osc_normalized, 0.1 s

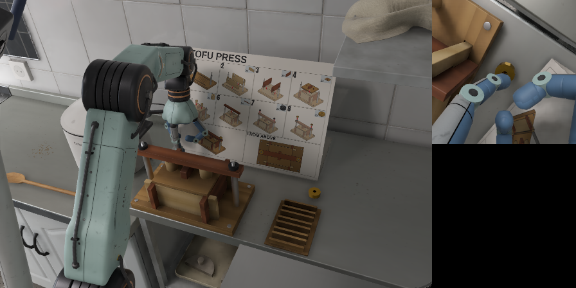R 410 217 51, -21 -8 -97, 93 28 -22, 10, tips 0 0 147, 17 10 108, -16 10 109. Base. Camera -167 -479 774, 56 54 -63, 64 -76 -9

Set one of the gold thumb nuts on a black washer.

[-0.004, 0.000, -0.020, 0.000, 0.000, 0.000, 0.86, 0.000, 0.000, 0.000, 0.000, 0.000, 0.000, 0.000, 0.000, 0.000, 0.000, 0.000, 0.000]
